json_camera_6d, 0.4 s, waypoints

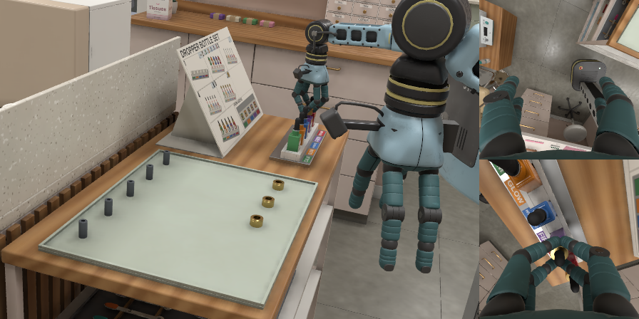R 198 -147 1750, -10 92 37, -75 -32 58, 0, tips 19 -4 129, 19 8 130, -19 5 129, -19 -8 130. L 160 72 659, -10 92 37, -6 -38 92, 112, tips 19 66 131, 19 -66 131, -19 -66 131, -19 66 131. Base. Camera 1459, 10 -92 -38
{"right": {"position": [0.198, -0.147, 1.750], "rotation": [-0.656, 0.220, -0.722, -0.748, -0.319, 0.583], "gripper": 0.000, "thumb": [0.019, -0.004, 0.129], "index": [0.019, 0.008, 0.130], "middle": [-0.019, 0.005, 0.129], "ring": [-0.019, -0.008, 0.130]}, "left": {"position": [0.160, 0.072, 0.659], "rotation": [-0.993, -0.071, -0.096, -0.062, -0.381, 0.922], "gripper": 0.112, "thumb": [0.019, 0.066, 0.131], "index": [0.019, -0.066, 0.131], "middle": [-0.019, -0.066, 0.131], "ring": [-0.019, 0.066, 0.131]}, "base": [0.000, 0.000, 0.000]}

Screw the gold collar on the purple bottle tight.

{"right": {"position": [0.198, -0.146, 1.750], "rotation": [-0.923, 0.051, -0.382, -0.371, -0.386, 0.845], "gripper": 0.000, "thumb": [0.019, -0.003, 0.129], "index": [0.019, 0.002, 0.128], "middle": [-0.019, 0.000, 0.127], "ring": [-0.019, -0.002, 0.128]}, "left": {"position": [0.160, 0.072, 0.659], "rotation": [-0.993, -0.071, -0.096, -0.062, -0.383, 0.922], "gripper": 0.112, "thumb": [0.019, 0.066, 0.131], "index": [0.019, -0.066, 0.131], "middle": [-0.019, -0.066, 0.131], "ring": [-0.019, 0.066, 0.131]}, "base": [0.000, 0.000, 0.000]}
